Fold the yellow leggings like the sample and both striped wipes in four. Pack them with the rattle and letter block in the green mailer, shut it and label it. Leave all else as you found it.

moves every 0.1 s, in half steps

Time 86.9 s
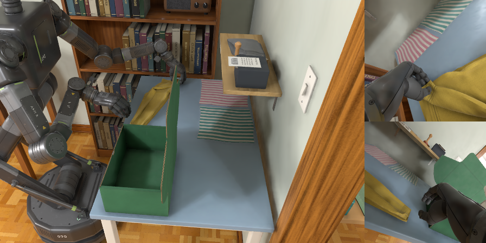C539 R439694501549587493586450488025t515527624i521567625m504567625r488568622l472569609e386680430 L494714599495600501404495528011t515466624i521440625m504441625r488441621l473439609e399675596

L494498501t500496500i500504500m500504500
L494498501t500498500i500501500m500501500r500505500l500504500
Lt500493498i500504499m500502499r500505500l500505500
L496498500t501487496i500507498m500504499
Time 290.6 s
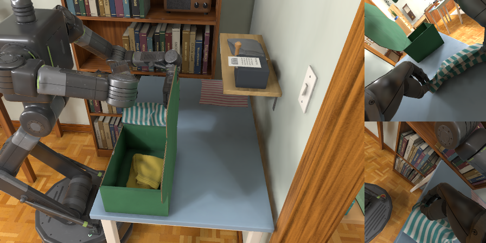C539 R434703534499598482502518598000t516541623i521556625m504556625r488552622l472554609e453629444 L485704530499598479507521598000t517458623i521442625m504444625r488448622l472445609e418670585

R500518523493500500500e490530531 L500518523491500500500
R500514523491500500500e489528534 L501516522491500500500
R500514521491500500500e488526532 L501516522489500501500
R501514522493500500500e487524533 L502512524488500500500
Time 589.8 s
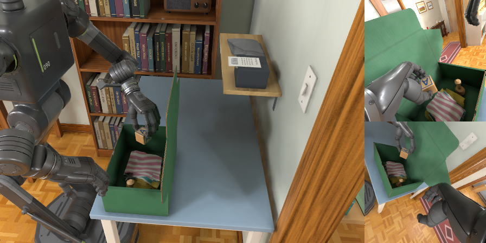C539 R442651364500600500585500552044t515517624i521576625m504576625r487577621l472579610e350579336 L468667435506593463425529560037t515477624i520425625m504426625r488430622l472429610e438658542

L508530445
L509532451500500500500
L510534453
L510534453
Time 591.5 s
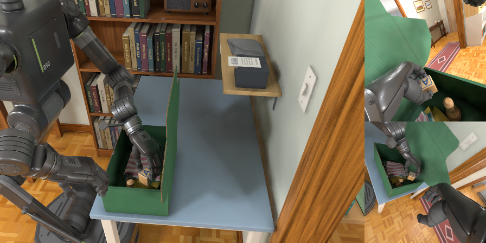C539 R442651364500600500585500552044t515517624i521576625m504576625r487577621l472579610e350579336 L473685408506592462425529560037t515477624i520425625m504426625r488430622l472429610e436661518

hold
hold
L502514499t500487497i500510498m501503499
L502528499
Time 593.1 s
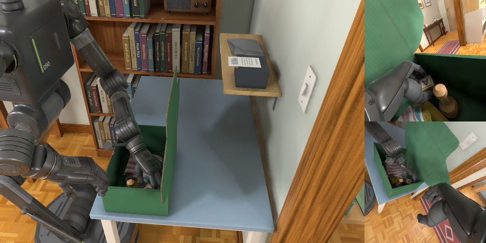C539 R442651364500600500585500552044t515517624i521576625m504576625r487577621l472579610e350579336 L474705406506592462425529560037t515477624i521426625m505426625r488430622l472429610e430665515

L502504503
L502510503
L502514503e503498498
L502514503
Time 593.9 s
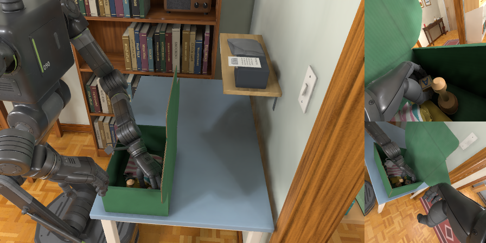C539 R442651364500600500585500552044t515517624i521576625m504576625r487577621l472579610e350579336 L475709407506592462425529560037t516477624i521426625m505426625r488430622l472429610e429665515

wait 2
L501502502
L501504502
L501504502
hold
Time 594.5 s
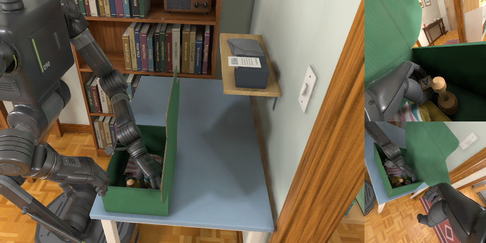C539 R442651364500600500585500552044t515517624i521576625m504576625r487577621l472579610e350579336 L475710407506592462425529560037t516477624i521426625m505426625r488430622l472429610e429665515

hold
hold
Lt501493499i500505500m500501500
L499500503t499500500i500501500m500501500
Lt500501500i500499500m500499500r500499500l500499500
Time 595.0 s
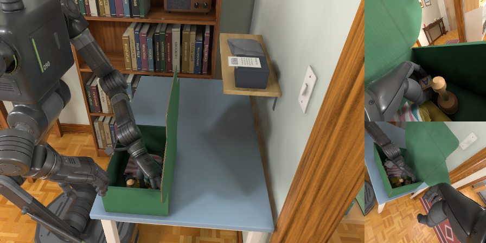C539 R442651364500600500585500552044t515517624i521576625m504576625r487577621l472579610e350579336 L475710407506592462425529560038t515478624i521425625m505426625r488430622l472429610e429665515

Lt500501500i500498500m500498500r500498500l500498500
L501500502i500499500
hold
hold
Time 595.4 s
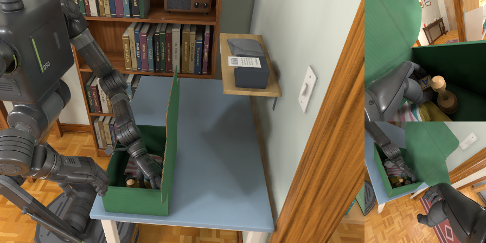C539 R442651364500600500585500552044t515517624i521576625m504576625r487577621l472579610e350579336 L475711407506592462425529560041t515479624i521423625m505424625r488429622l472427610e429665515

Lm500502500
Lt500503500i500497500m500499500r500497500l500496500
hold
Li500498500
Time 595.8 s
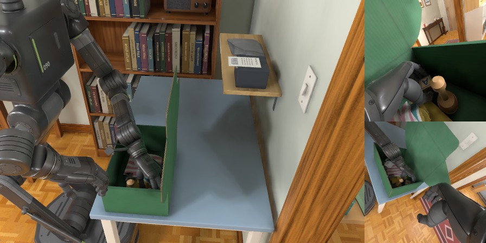C539 R442651364500600500585500552044t515517624i521576625m504576625r487577621l472579610e350579336 L475711407506592462425529560045t515482624i521421625m505423625r488426622l472424610e429665515

Lt500503500i500501500m500499500r500494500l500495500
Lt500503500r500495500
hold
Lm499499500
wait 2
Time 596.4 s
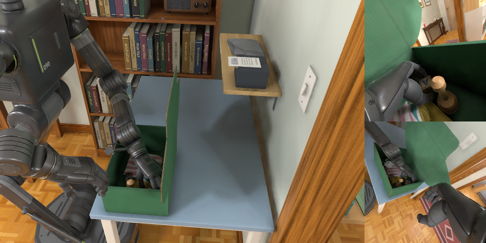C539 R442651364500600500585500552044t515517624i521576625m504576625r487577621l472579610e350579336 L475711407506592462425529560048t515485624i521422625m504422625r488421622l472420610e429665515

hold
L501494502
L499486503
L499478503
L499474503
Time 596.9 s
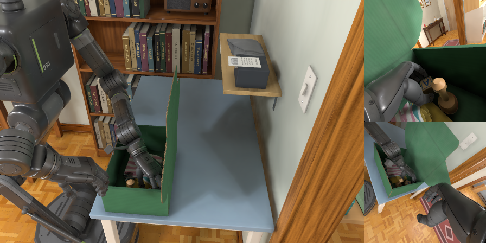C539 R442651364500600500585500552044t515517624i521576625m504576625r487577621l472579610e350579336 L475709407506592462425529560048t515485624i521422625m504422625r488421622l472420610e429665515

L501474502
L501474502
L501474502
L499474503
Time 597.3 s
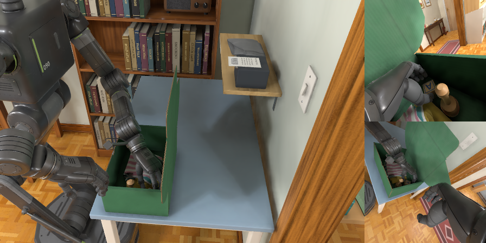C539 R442651364500600500585500552044t515517624i521576625m504576625r487577621l472579610e350579336 L475704407506592462425529560048t515485624i521422625m504422625r488421622l472420610e431664516

L498468504
L496454509
L496444514
L495440515e520490514
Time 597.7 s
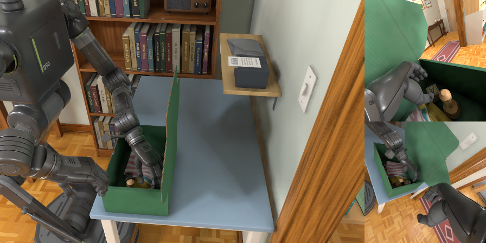C539 R442651364500600500585500552044t515517624i521576625m504576625r487577621l472579610e350579336 L474696408506592462425529560048t515485624i521422625m504422625r488421622l472420610e432664518

L495440515
L495440515
L493444525
L490450543504498500500
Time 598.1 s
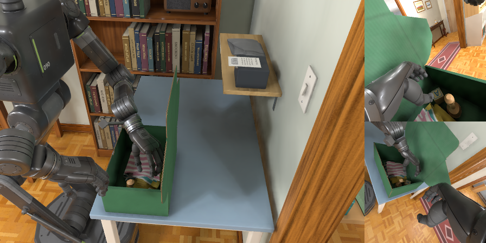C539 R442651364500600500585500552044t515517624i521576625m504576625r487577621l472579610e350579336 L473684411506592462425529560048t515485624i521422625m504422625r488421622l472420610e435662521

L490456559
L489458566506496499500
L489460569506496499500e509490548
L488460567507496500500
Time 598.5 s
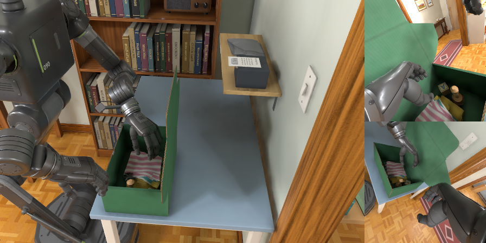C539 R442651364500600500585500552044t515517624i521576625m504576625r487577621l472579610e350579336 L470676424508594466424528559048t515485624i521422625m504422625r488421622l472420610e436661530

L487460565505498501500
L487458565505498501500
L488458567506498499500
L488458567506496499500
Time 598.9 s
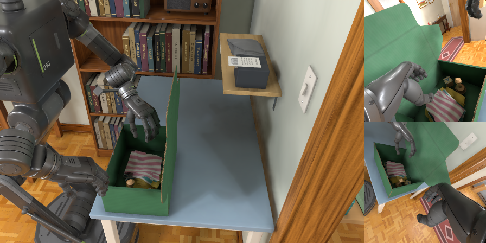C539 R442651364500600500585500552044t515517624i521576625m504576625r487577621l472579610e350579336 L468669435508595469423526558048t515485624i521422625m504422625r488421622l472420610e438658539

L490468552
L495482528503498501500
hold
hold
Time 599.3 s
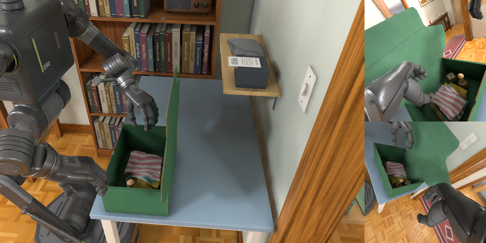C539 R442651364500600500585500552044t515517624i521576625m504576625r487577621l472579610e350579336 L466663444509595472422525557048t515485624i521422625m504422625r488421622l472420610e438657544

hold
hold
hold
B498497501
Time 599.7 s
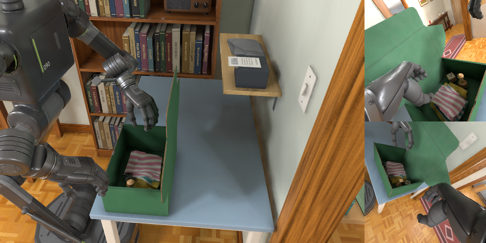C539 R442651364500600500585500552044t515517624i521576625m504576625r487577621l472579610e350579336 L466664443509596472422524558048t515485624i521422625m504422625r488421622l472420610e438657543

B491488504
B482476509
B473464513
B468457515
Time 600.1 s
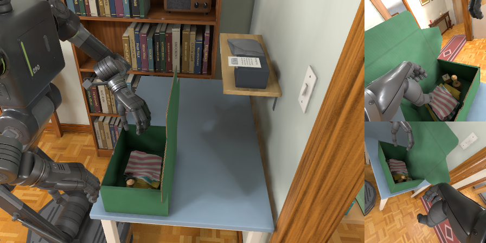C539 R435651356500600500584501555044t515517624i521576625m504576625r487577621l472579610e345579328 L458664437509595472420524555048t515485624i521422625m504422625r488421622l472420610e428657537

B465453516
B467456515
B471462514
B479472510
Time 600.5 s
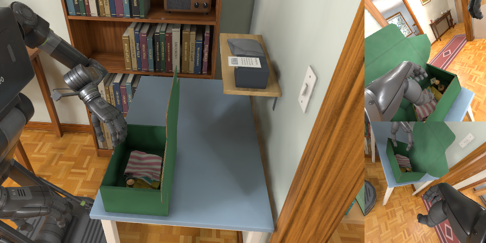C539 R424651342500600500582499558044t515517624i521576625m504576625r487577621l472579610e335579309 L443663423511596473418525552048t515485624i521422625m504422625r488421622l472420610e409657522

B488484506
hold
hold
hold
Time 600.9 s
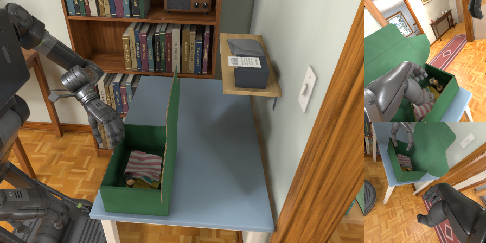C539 R423651341500600500581500559044t515517624i521576625m504576625r487577621l472579610e334580305 L441664423511595472418524551048t515485624i521422625m504422625r488421622l472420610e404657520

hold
hold
hold
hold
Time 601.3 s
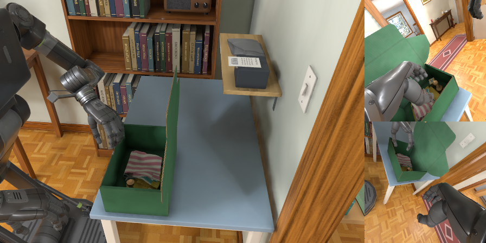C539 R422651340500600500581500559044t515517624i521576625m504576625r487577621l472579610e333579306 L440664421511596473418524551048t515485624i521422625m504422625r488421622l472420610e405657519

hold
hold
hold
hold
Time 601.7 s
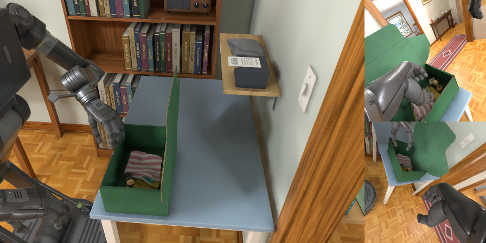C539 R422651341500600500581500559044t515517624i521576625m504576625r487577621l472579610e333579306 L441664422511596473418524551048t515485624i521422625m504422625r488421622l472420610e404657519

L511472507502494496500
L523444517505488493500
L532428521506484490500
L533428522506482490500
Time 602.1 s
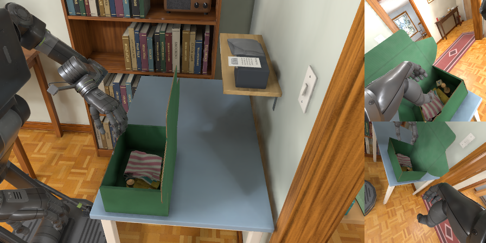C539 R422651340500600500581500559044t515517624i521576625m504576625r487577621l472579610e333579306 L445654425518596477415527545048t515485624i521422625m504422625r488421622l472420610e409654517

L533430522506482490500
L531428522507484492500
L531430522507484492500
L531428522506484490500e545456474
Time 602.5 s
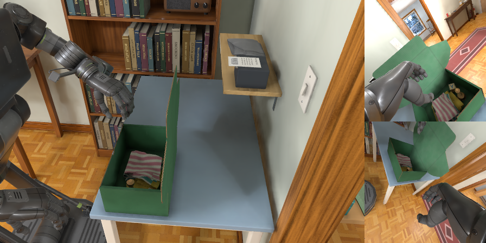C539 R422651340500600500581500559044t515517624i521576625m504576625r487577621l472579610e333579306 L452640429526595483412531536048t515485624i521422625m504422625r488421622l472420610e417649511

L532430521506484490500e543454478
L534432520507484492500
L540442518504484495500
L547454514502486496500
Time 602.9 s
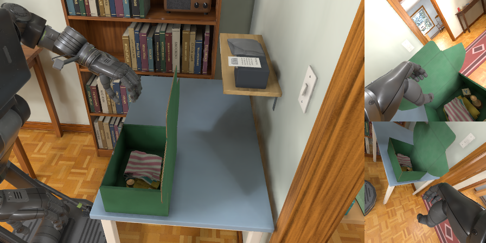C539 R422651340500600500581500559044t515517624i521576625m504576625r487577621l472579610e333579306 L458628432532594489410534529048t515485624i521422625m504422625r488421622l472420610e424640507

L552460514499488498500
L552462514500488500500
L552462514500488500500
L553462511500488500500e525454500
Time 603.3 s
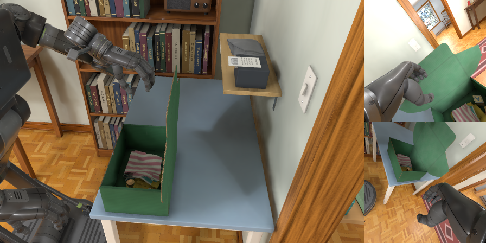C539 R422651340500600500581500559044t515517624i521576625m504576625r487577621l472579610e333579306 L470620435533594493408534521048t515485624i521422625m504422625r488421622l472420610e428634505

L553462511499488498500e527444510
L552460514499488498500e524448505
L552462514500488500500e519458496
L554462513500488500500e515464487
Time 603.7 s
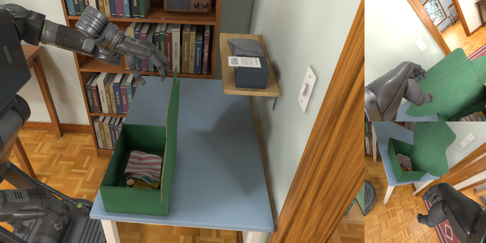C539 R422651340500600500581500559044t515517624i521576625m504576625r487577621l472579610e333579306 L480613437533594495407534513048t515485624i521422625m504422625r488421622l472420610e433624506

L554460513500488500500e516458491
L548464512500488500500t500497500i500503500m500503500r500503500l500501499e516450500
L537482509i500502500m500501500r500504500l500504499e512460505
L526502506499496503500t500492499i500504499m500502499l500503500
